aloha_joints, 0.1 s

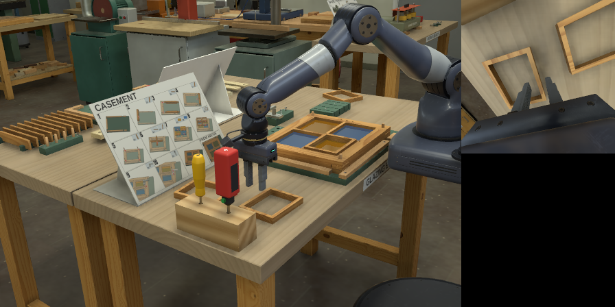R joints -59 65 49 0 66 152, 374 529 56, 0 0 -100, 100 -4 0, 32. Torso joints 571. Base. Camera -342 1530 642, 58 -73 -38, -79 -61 -4
[-1.036, 1.141, 0.850, -0.003, 1.152, 2.647, 0.29, 0.571, 0.000, 0.000, 0.000]

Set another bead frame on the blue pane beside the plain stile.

[-1.035, 1.149, 0.846, -0.002, 1.143, 2.646, 0.29, 0.571, 0.000, 0.000, 0.000]
